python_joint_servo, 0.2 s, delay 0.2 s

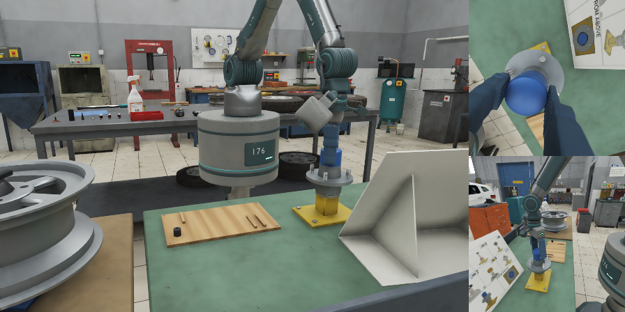R joints 7 36 110 1 34 137, 543 -58 180, 0 1 -100, 58 -81 -1, 58. Torso joints 262. Base. Camera 1096 -707 418, -82 51 -27, 53 85 0
arm.servo_j([0.117, 0.622, 1.915, 0.014, 0.602, 2.391])
arm.gripper.move(0.058)
torso.move(0.262)
base.move(0.000, 0.000, 0.000)

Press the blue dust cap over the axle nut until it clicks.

arm.servo_j([0.114, 0.613, 1.919, 0.002, 0.605, 2.403])
arm.gripper.move(0.048)
